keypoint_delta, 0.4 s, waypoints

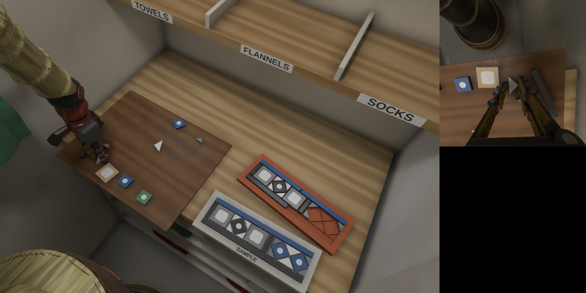R -353 813 506, 0 100 0, -78 0 62, 29. Base. Camera 845, 3 83 56, 100 -3 0

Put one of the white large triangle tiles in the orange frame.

R500500500491500507510500492
